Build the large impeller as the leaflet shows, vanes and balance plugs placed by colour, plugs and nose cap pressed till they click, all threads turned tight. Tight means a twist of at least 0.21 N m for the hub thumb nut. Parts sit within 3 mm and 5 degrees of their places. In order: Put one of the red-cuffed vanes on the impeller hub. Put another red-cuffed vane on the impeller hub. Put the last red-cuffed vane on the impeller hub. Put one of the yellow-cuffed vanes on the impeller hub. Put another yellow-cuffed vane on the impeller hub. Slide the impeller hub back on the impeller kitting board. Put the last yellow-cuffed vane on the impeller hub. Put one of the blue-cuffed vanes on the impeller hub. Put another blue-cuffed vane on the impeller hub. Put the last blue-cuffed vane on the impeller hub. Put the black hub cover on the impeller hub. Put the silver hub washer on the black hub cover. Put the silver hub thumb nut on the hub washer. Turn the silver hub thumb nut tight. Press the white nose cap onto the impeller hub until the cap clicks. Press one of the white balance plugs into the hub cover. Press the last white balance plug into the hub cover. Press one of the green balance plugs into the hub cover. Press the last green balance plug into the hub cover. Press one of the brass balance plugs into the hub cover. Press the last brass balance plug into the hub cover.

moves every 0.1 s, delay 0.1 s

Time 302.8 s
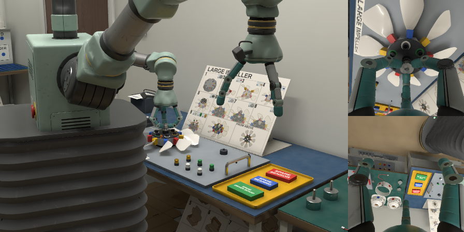C515 R550561492500600500464500593142t500418647i571541647m429541647e504492440 L495627655500600501497499600022t500521632i516492632m484492632e431558683

L499499501500576500500e504487500
L500499501500576500500i482513484
L500499500500576500500
L500499500500575500500
L500499500500575500500
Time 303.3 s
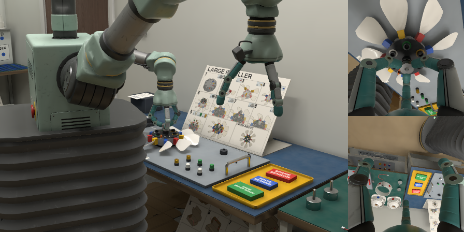C515 R550561492500600500464500593142t500418647i571541647m429541647e504492440 L495627656500600501583500556022t500521632i516492631m483492632e431554683

L500499500500575500500
L501499500500576499500
L501499500500576499500
L501499499500576499500
L501499499500576500500e505490499
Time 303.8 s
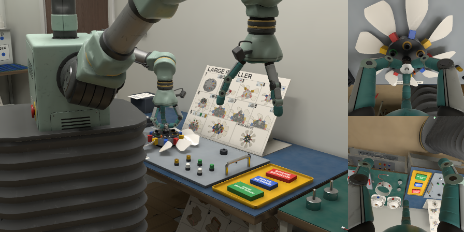C515 R550561493500600500464500593142t500418647i571541647m429541647e504492440 L495627656501600500591499459022t500520632i516492631m483492632e432551683

L501499498500576500500
L500499498500576500500
L500499498500575499500
L500499498500575499500
L500499498500576499500e507489498
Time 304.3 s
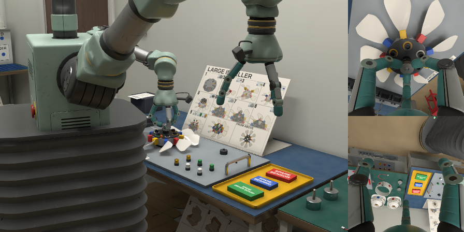C515 R550561493500600500464500593142t500418647i571541647m429541647e504492440 L495627656500600499514499401022t500520632i515492631m483492632e433548683

L500499498500576500500
L499499497500574500500
L499499498500565500500
L499499498500554500500
L499499498500535500500i484514484m521511484
